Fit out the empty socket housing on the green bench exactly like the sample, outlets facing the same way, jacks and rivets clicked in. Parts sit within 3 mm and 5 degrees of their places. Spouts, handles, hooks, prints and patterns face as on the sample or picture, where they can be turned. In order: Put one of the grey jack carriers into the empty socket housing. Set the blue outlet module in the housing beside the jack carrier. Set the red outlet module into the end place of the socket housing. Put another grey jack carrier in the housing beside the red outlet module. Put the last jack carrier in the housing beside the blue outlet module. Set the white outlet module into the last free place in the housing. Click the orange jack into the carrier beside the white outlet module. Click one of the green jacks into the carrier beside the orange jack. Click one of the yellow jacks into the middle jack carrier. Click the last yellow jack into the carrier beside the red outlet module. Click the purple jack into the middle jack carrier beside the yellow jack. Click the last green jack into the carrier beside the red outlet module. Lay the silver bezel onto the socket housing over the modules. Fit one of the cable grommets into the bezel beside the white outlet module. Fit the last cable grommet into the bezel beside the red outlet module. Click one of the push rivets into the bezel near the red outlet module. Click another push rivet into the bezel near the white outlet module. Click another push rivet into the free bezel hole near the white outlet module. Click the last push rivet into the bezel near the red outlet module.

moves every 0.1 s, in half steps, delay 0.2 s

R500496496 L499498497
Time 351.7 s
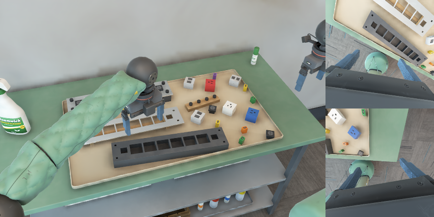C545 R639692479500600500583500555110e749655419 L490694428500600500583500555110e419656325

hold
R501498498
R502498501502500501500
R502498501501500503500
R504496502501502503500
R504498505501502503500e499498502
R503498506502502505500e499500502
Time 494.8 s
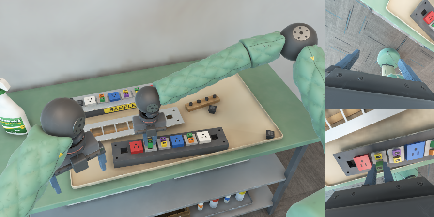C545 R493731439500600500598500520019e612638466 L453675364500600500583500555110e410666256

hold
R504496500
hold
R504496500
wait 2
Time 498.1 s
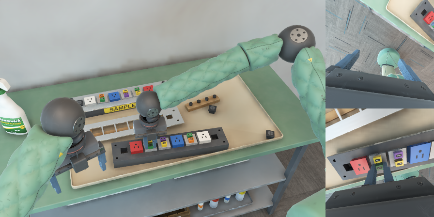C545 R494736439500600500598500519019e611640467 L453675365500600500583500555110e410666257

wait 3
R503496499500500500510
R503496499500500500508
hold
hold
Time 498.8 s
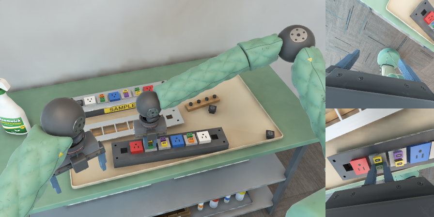C545 R494736439500600500598500519020e611640466 L453675364500600500583500555110e410666256

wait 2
R503498499
hold
R503494499499498502500
R503482499
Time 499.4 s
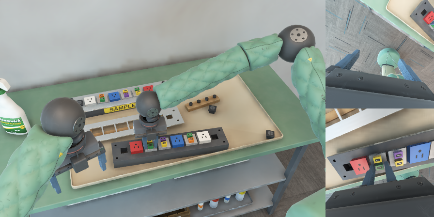C545 R494736439500600500598500519027e611640466 L453675364500600500583500555110e410666256

R502470501500496500500
R496466507500488500500
R490470515500478500500
R486476522500468500500
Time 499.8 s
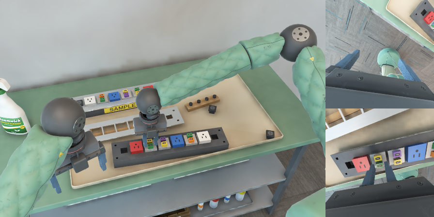C545 R493732440500600500598500522027e612639466 L453675364500600500583500555110e410666256

R484482526500462500500e482520504
R484488528500460500500e480520503
R481492528502460501540
R481494528502460501540
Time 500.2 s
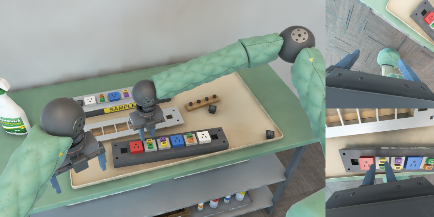C545 R490728445500600500590500544027e611641467 L453675365500600500583500555110e410666256

R482496531500460500540
R483498529500460500540
R483498529500460500540e478526504
R483496529500460500529
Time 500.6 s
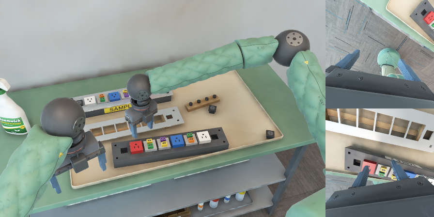C545 R485727451500600500573500568074e609645468 L453675364500600500583500555110e410666256

R481496528500460500500
R481498528502462501500
R482498531501462503500
R483498529499460502500e475524501
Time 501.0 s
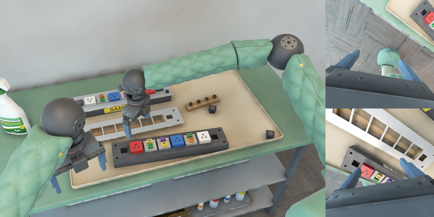C545 R481727457501600500550500587110e606650469 L453675364500600500583500555110e410666256

R483498529500460500500
R482498527502460501500
R482502527502460501500
R483504529500460500500
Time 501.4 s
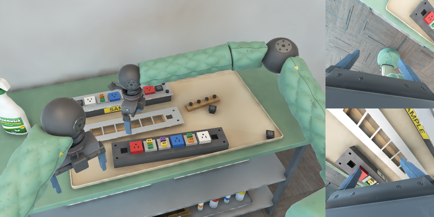C545 R477727464500600500522500597110e603653470 L453675364500600500583500555110e410666256

R483508529500462500500
R484512526500462500500e470528498
R486518522502462501500e468526497
R489522517502466501500
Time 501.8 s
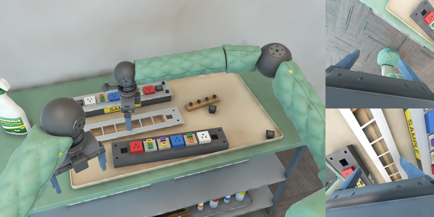C545 R472729470500600500494500600110e599659470 L453675364500600500583500555110e410666256

R494526511500476500500
R499526506500488500500
R501520503500496500500
R503510499
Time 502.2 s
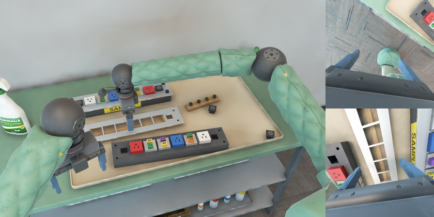C545 R470735473501600500472500596110e596663470 L453675364500600500583500555110e410666256

R503502499
hold
hold
hold
R503514499
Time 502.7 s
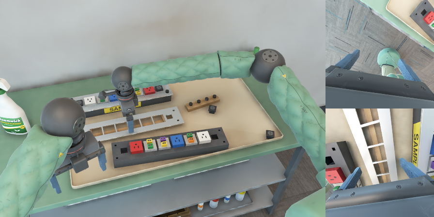C545 R470737473501600500471500596110e596665471 L453675364500600500583500555110e410666256

R503528499
R503536499e487526500
R501528498e483520498
R501518498
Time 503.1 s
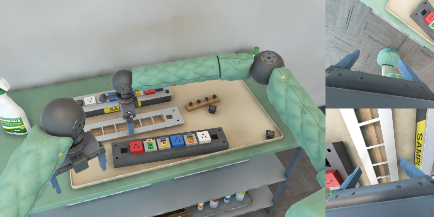C545 R470742473501600500471500596110e595667471 L453675364500600500583500555110e410666256

R503508499
hold
R503500499499500502476
R503498499
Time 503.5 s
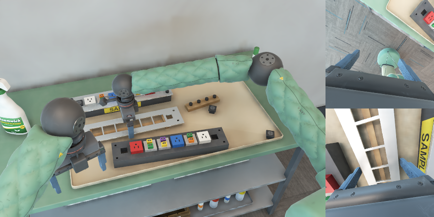C545 R470746473501600500471500596110e595669471 L453675364500600500583500555110e410666256

hold
hold
hold
hold
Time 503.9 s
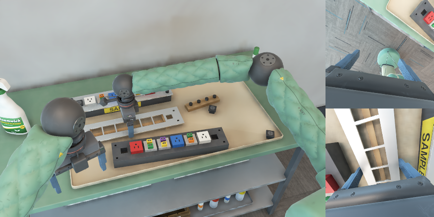C545 R470746473500600499471501596100e595669471 L453675364500600500583500555110e410666256

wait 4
R503494499
R503480499
R503460499
R510434494e495474493
R523416487502502501500
R545416474
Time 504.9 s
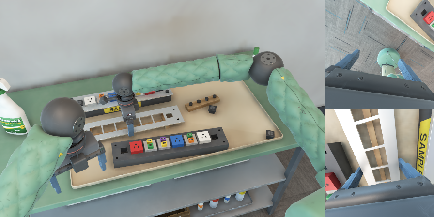C545 R470743473500600499471501596100e596668471 L453675365500600500583500555110e410666256

R568438456500504500500
R583470448498504499500e560480511
R589488445498506499500e566484512
R594496440498506499500e568490513
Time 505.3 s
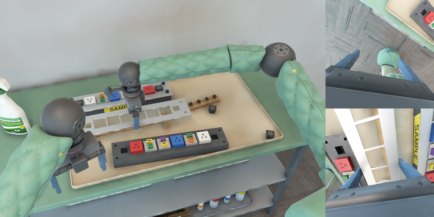C545 R478728468500600501473499596100e605659472 L453675364500600500583500555110e410666256

R594498440498506499500e564494511
R591502441e562500510
R585508445500504500500e553504507
R569518457501504498500e539508507
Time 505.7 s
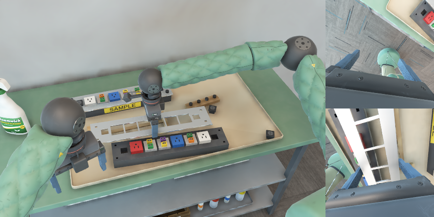C545 R497727456499600500478500597100e622654474 L453675364500600500583500555110e410666256

R550528469e521514507
R527530482498502499500e506516505
R511524492
R505514498
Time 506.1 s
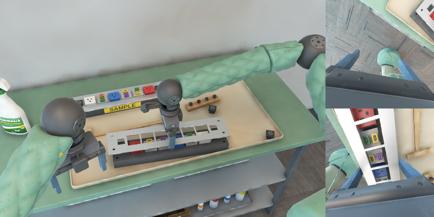C545 R511731447500600501480499598100e632654475 L453675364500600500583500555110e410666256

hold
R503498499
hold
hold
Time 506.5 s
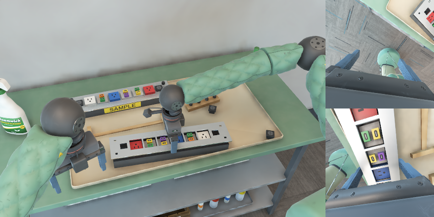C545 R512735446500600500481500598100e633656476 L453675365500600500583500555110e410666256

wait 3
R503496499
R503500499
R503504499
R503506499
R503508499
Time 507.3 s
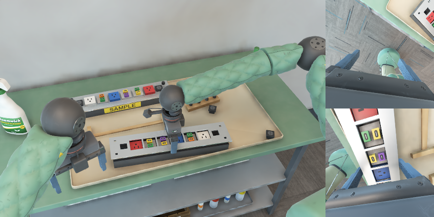C545 R512735446500600500481500598100e633656476 L453675364500600500583500555110e410666256

R503508499
R503508499
R503508499
R503508499
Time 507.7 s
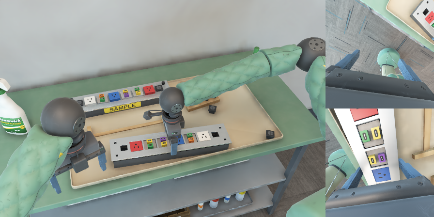C545 R512738446500600500481500598100e633657476 L453675364500600500583500555110e410666256

R503506499
hold
hold
R503500499500498500510
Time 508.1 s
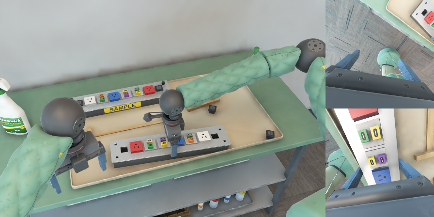C545 R512740446500600500481500598100e632659477 L453675364500600500583500555110e410666256

R502500501500498500507
hold
hold
hold
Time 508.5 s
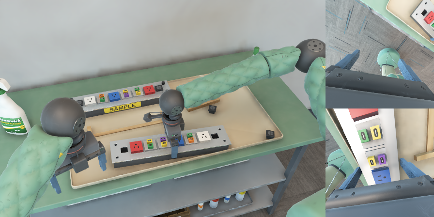C545 R512740446500600500480500598110e632659477 L453675364500600500583500555110e410666256

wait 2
R501494498
R503488499
R503472499
R515458501502502501500e509484496
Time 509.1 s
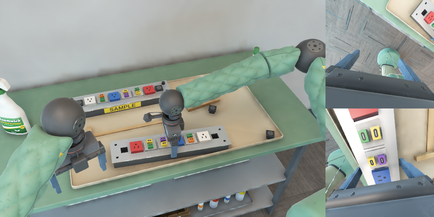C545 R512740446500600500480500598107e632659477 L453675364500600500583500555110e410666256

R544450507e540480496
R577452513500504500500e573486497
R601468518498508499500e598498499
R612488519500510500460e607510497
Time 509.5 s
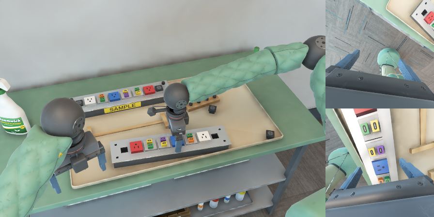C545 R518732447500600501481499598107e637655476 L453675364500600500583500555110e410666256

R616498519500512500460e607516492
R617498518500514500460e612520488
R616496519500516500460e613522482
R616498519498518499471e613526477
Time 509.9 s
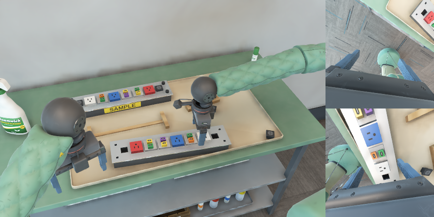C545 R541729451500600500489500599086e661656475 L453675365500600500583500555110e410666256

R618498520498518499500e614530471
R616498519501516498500e614532467
R616500519501516498500e612538461
R616498519500518500500e610540453
